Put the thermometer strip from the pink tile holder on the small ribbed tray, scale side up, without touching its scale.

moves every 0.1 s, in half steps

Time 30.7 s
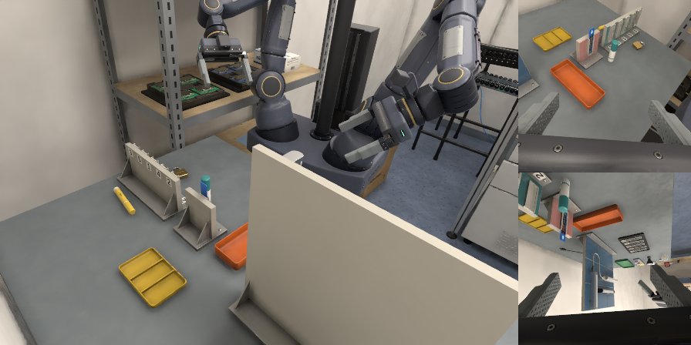C535 R484584469531562428590505543110e521527562 L552592411421561510506492599110e621528475

R500500502 L500500502
hold
R499502502500498502500
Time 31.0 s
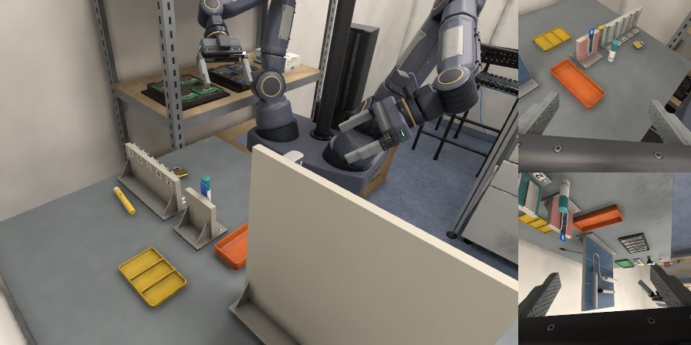C535 R484584469531562428590505543110e521527562 L552592411421561510506492599110e621528475

R499508502503492505500e483500504 L500498500
R497514503506488509500e469500508
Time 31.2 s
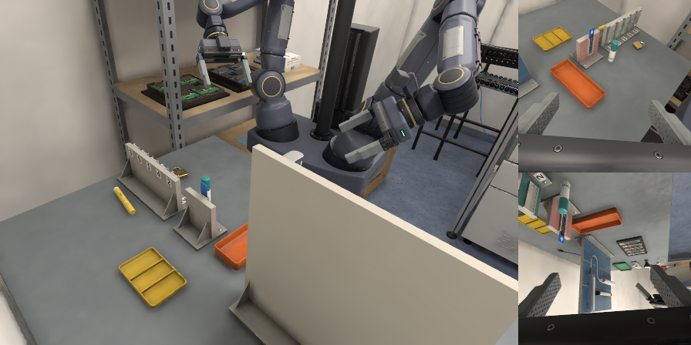C535 R483585469532564430588506546110e519527563 L552592411421561510506492599110e621528475

R493520504508484515500e459500508
R490526502509478518500e450500506
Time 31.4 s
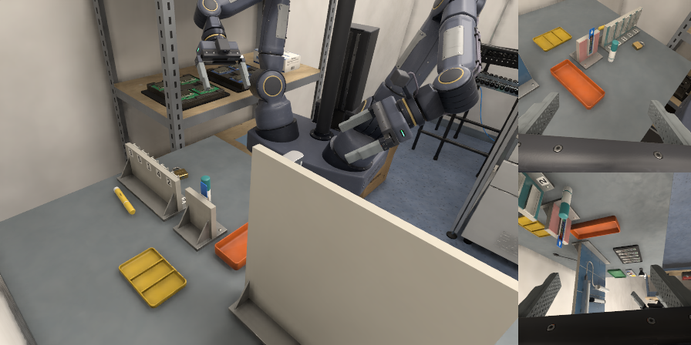C535 R483587469532567433586509550110e515527564 L552592411421561510506492599110e621528475

R488532501512474522500e438500501
R485538498512470526500e433500496
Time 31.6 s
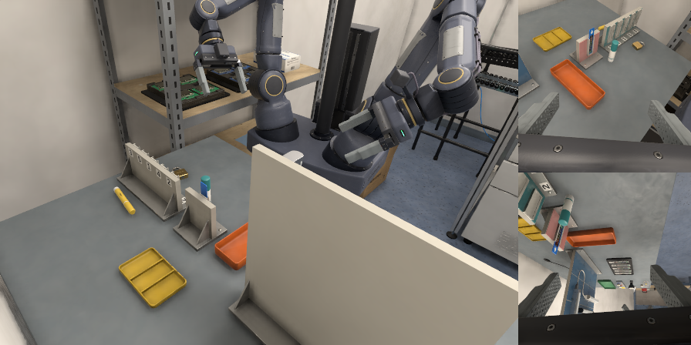C535 R481591469533574441577515562110e508527564 L552592411421561510506492599110e621528475

R482542492513466530500e429502487
R478548485515462535500e426504475
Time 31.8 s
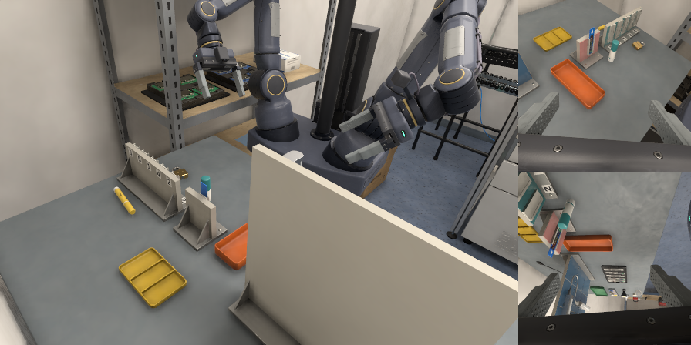C535 R481593468533576444574516565110e504527563 L552592411421561510506492599110e621528475

R493500504500500502500
hold
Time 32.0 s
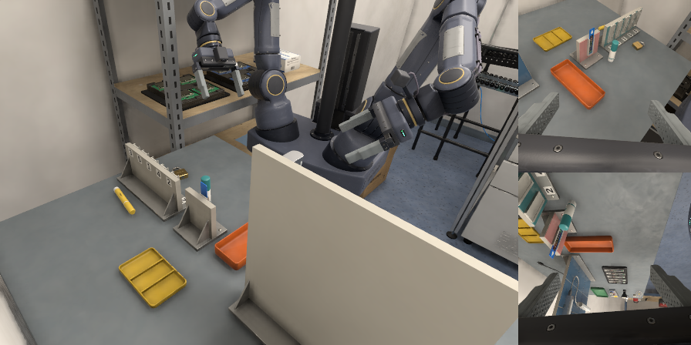C535 R480593469532576444574517565110e504527563 L552592411421561510506492599110e621528475

R499500502
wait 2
L499498502 B500502500
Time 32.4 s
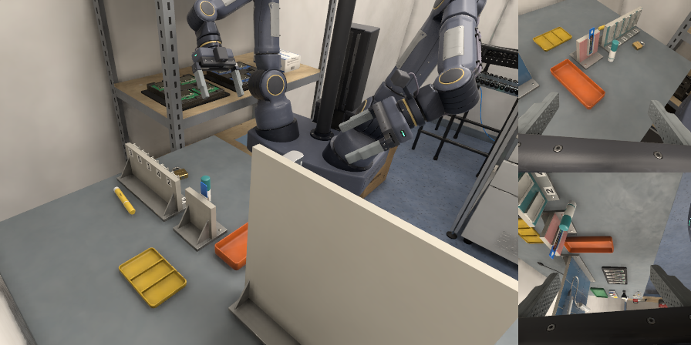C535 R480593469532576444574517566110e504527563 L552592411421561510506492599110e621528475

B500513500
B501528500
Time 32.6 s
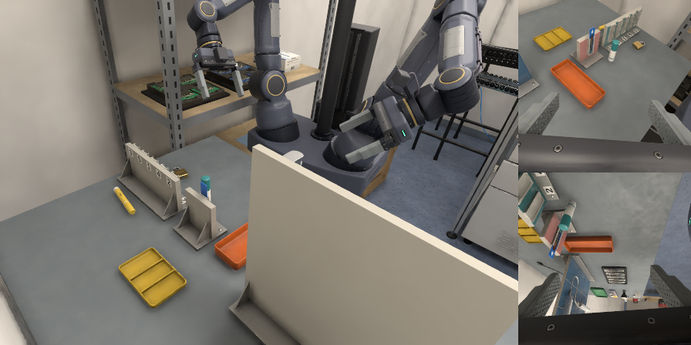C535 R481593468533576444574517566110e506527562 L552592411421561510506492600110e622528474

B502542500
B502549500
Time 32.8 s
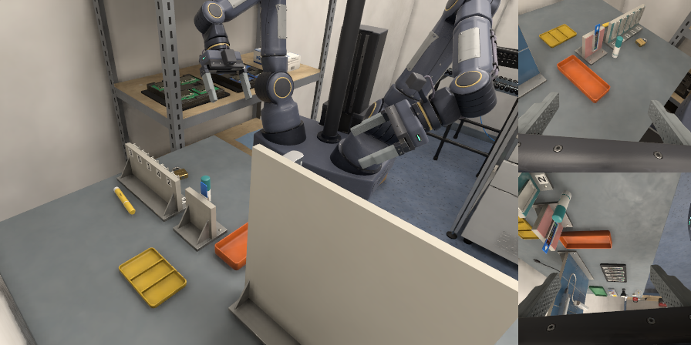C535 R488593462533576444574517566110e513527557 L560592405421561509506492600110e629528468

B502551500
B502546500
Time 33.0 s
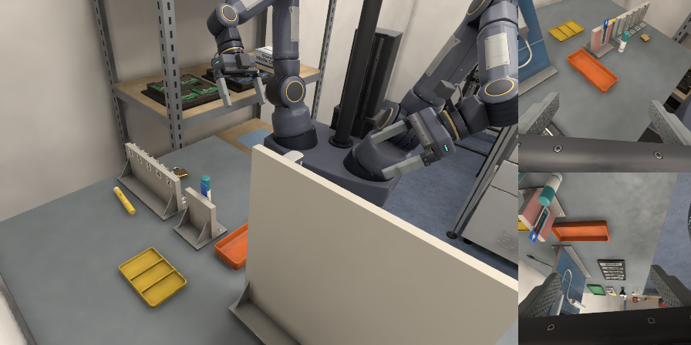C535 R498593455532576444574517566110e522527550 L570592397421561510506492599110e639528461

B501536500
B501521500
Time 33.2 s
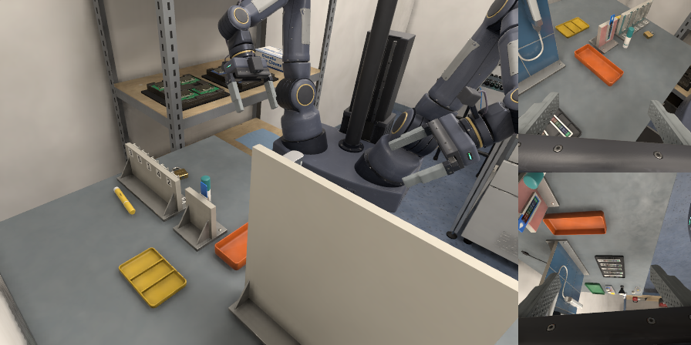C535 R505593450532576444574517566110e529527545 L577592392421561510506491599110e645528456

hold
hold
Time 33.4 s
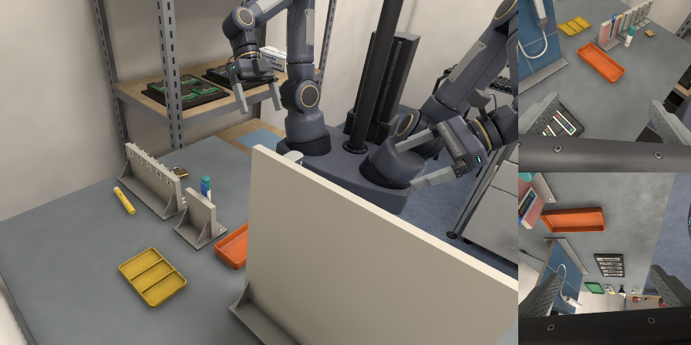C535 R507593449532576444574517565110e530527544 L578592391421561510506491599110e647528455

hold
hold
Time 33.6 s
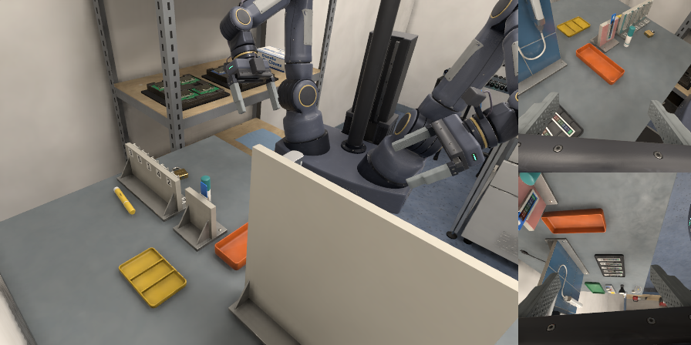C535 R505593449533576444574517565110e530527544 L577592392421561510506492599110e647528455

hold
hold
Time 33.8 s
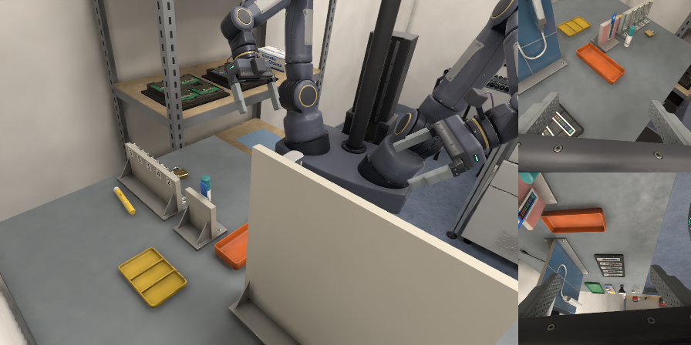C535 R506593449532576444574517565110e530527544 L578592391421561510506492599110e647528455

hold
hold
R499500502
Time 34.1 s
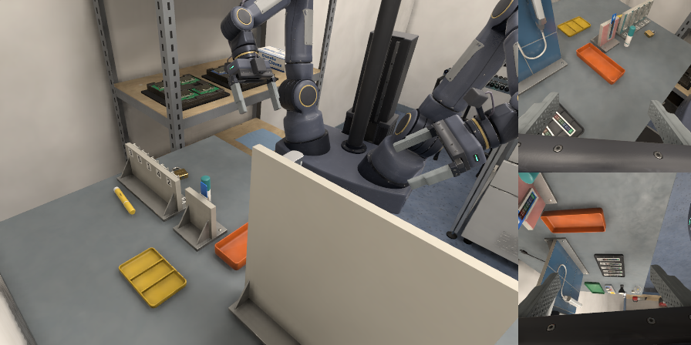C535 R506593449532576444574517565110e530527544 L578592391421561510506492599110e647528455

R496504501501496504500
R489512498500492510500
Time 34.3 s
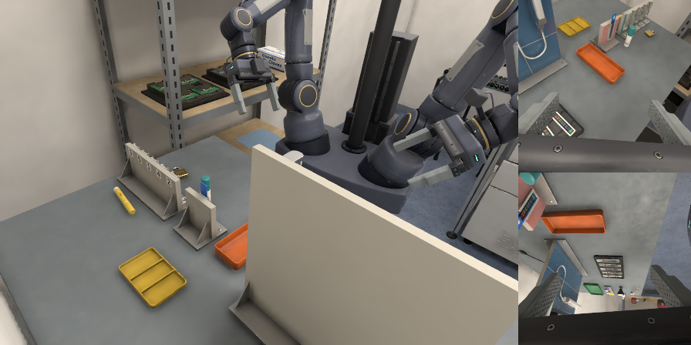C535 R505594449532577445573517566110e529527543 L578592392421561510506492599110e647528455

R483518498501490514500e477502497
R479524497502486518500e467504498
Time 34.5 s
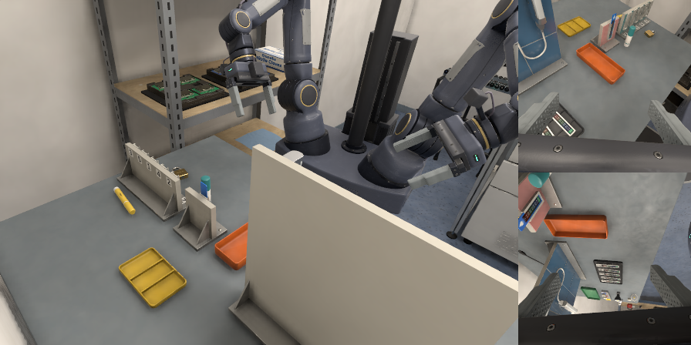C535 R503596449530579447568522570110e527528543 L578592392421561510506492599110e647528455

R474530494504480524500e463502491
R469534489503478528500e461502483
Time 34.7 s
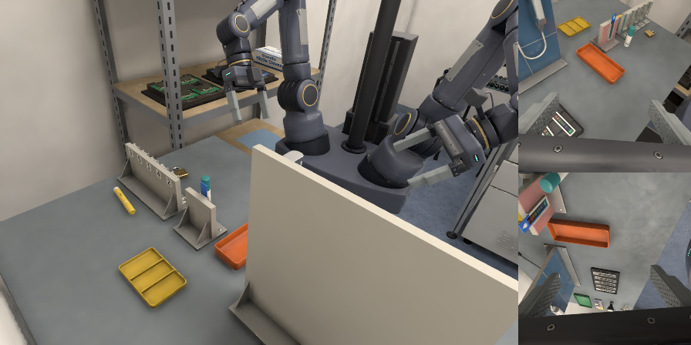C535 R500600448526583450559527576110e523528542 L578592392421561510506492599110e647528455

R466540486504474534500e459502477
R464542480505468538500e459502469
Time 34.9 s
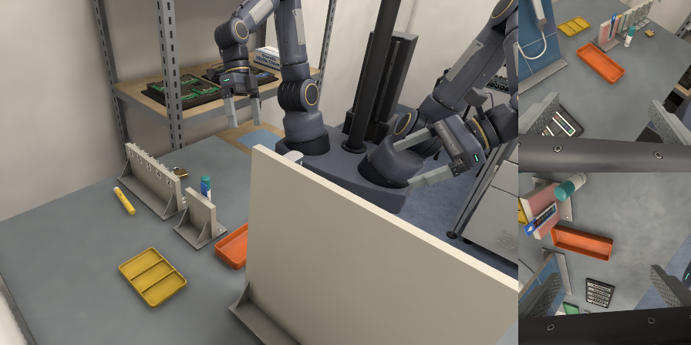C535 R496605446520587454546533582110e518528539 L578592392421561510506492599110e647528455

R463542474506466540500
R464542470507462544500
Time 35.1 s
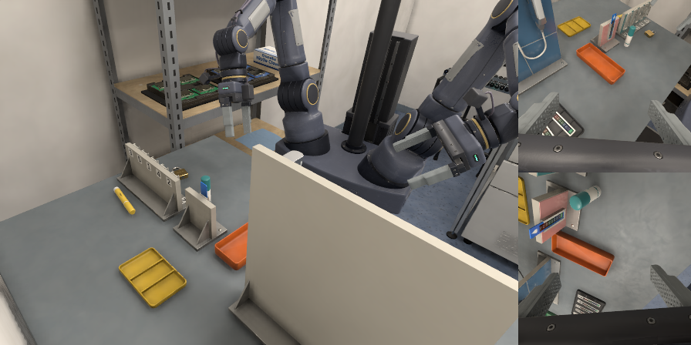C535 R491610442512590459529536588110e514528535 L578592391421561510506492599110e647528455

R465538465508458548500e475498448
R467532459506454550500e486496442
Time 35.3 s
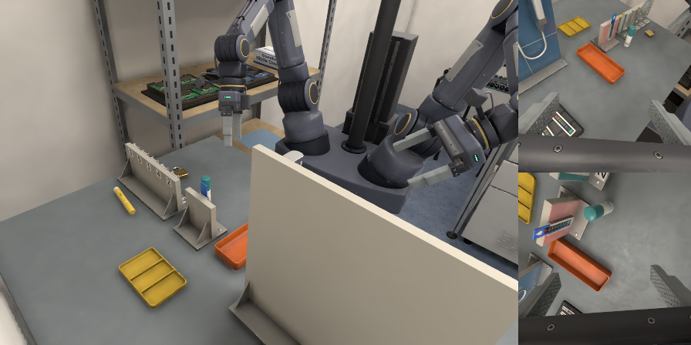C535 R488614438503593463508537593110e510528530 L578592391421561510506492599110e647528455

R472526451507450554500e495496437
R475520450507452552500e502496440
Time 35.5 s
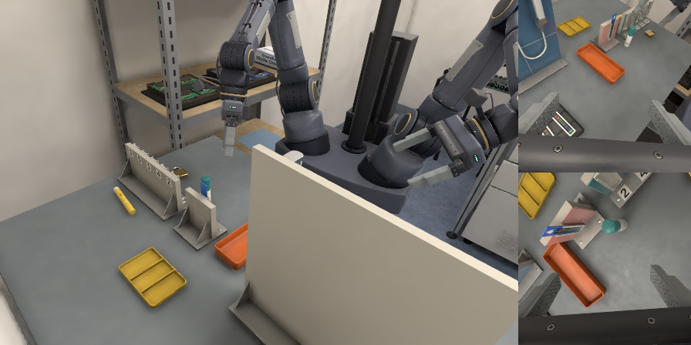C535 R484617432491593465482533593110e510528523 L578592391421561510506492599110e647528455

R479510449506454550500e511496444
R485502448505454546500e518496446
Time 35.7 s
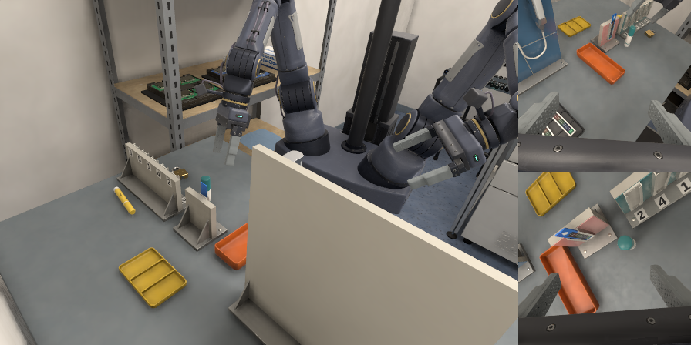C535 R482618427480591464460526588110e511527516 L578592391421561510506492599110e647528455

R494496450504458542500e522496454
R499492453504462540500e525496459
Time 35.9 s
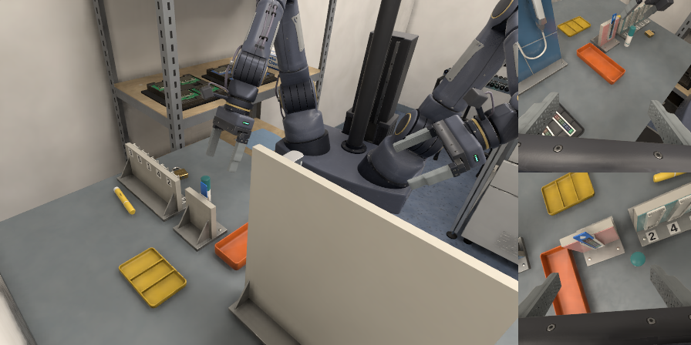C535 R482617421472588462443516581110e513527510 L578592391421561510506492599110e647528455

R501490461502468534500e525496467
R503488468503472528500e522498474
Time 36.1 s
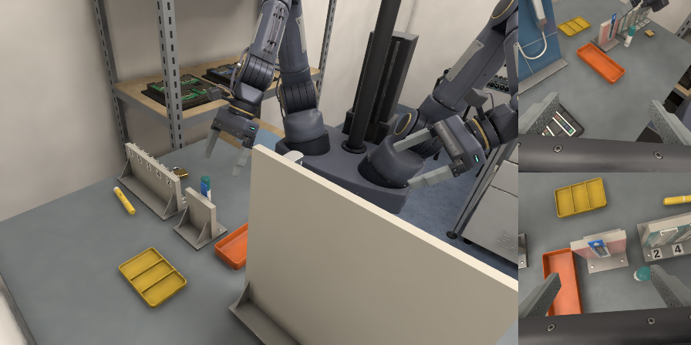C535 R482616417467586460435510575110e516526507 L578592391421561510506492599110e647528455

R504490476503478522500e520498481
R502492485501486514500
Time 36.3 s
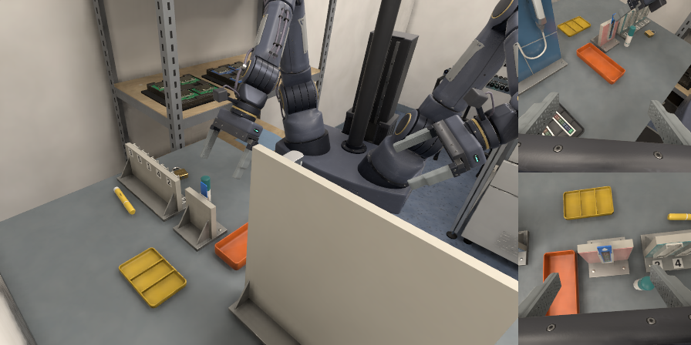C535 R482615414463583458427501568110e518526504 L578592391421561510506492599110e647528455

R501496494500494508500
hold
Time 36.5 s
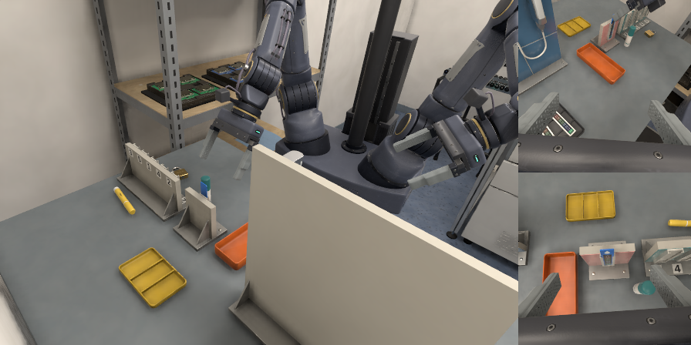C535 R482615413461582457426500567110e519526504 L578592391421561510506492599110e647528455

hold
hold
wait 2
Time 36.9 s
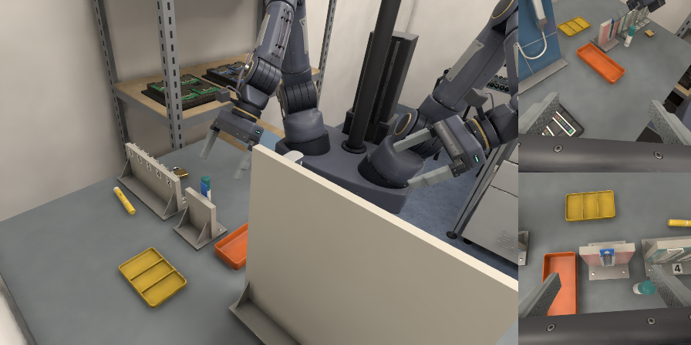C535 R482615413461582457426500567110e519526504 L578592391421561510506492599110e647528455

R501496504
R501496506
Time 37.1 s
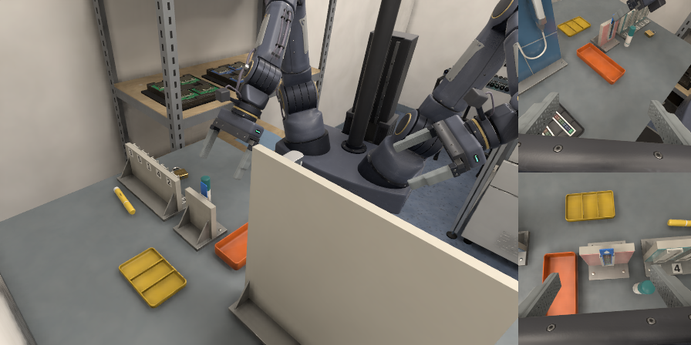C535 R482615413461582457426500567110e519526504 L578592391421561510506492599110e647528455

hold
hold
hold
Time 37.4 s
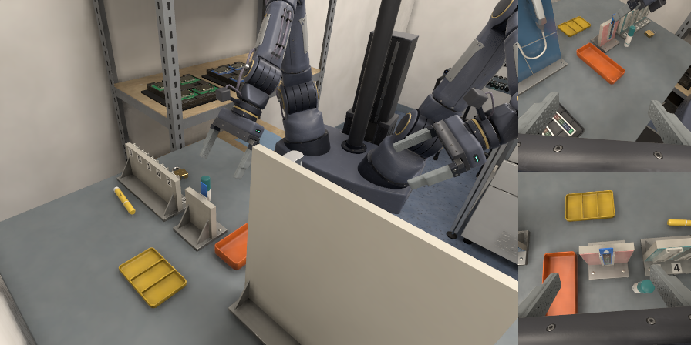C535 R482615414461582457426500567110e519526504 L578592391421561510506492599110e647528455

R495506497500500500460
R488514493500500500460
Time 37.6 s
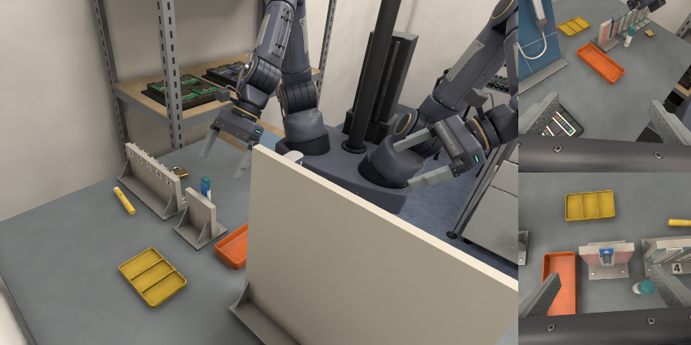C535 R482615413461582458426500567110e519526503 L578592391421561510506492599110e647528455

R482522486500500498460
R479528482500502498460
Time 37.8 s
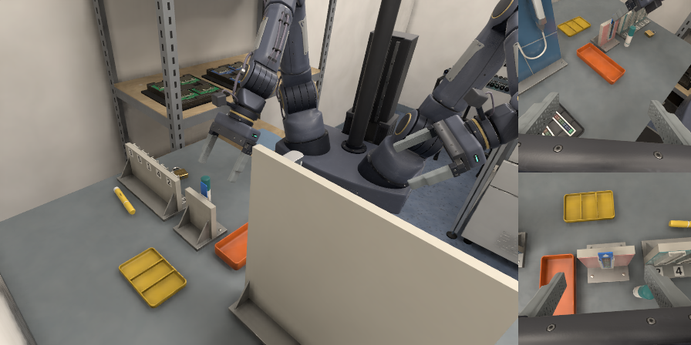C535 R480618411462582458426500567089e518527500 L578592391421561510506492599110e647528455

R479530482500502500460
R482526486500500500462
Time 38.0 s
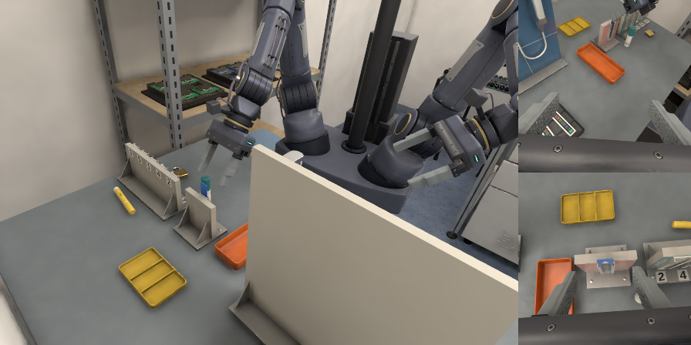C535 R477621409462582458426500568060e518528496 L578592391421561510506492599110e647528455

R487522489
R490518492
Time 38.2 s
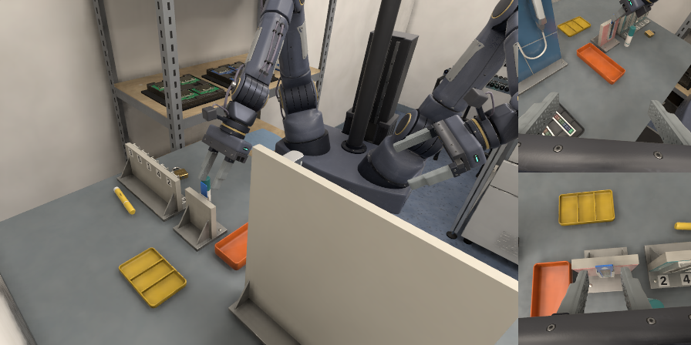C535 R476624408462582458426500568037e517529493 L578592391421561510506492599110e647528455

R495510495
R496506499
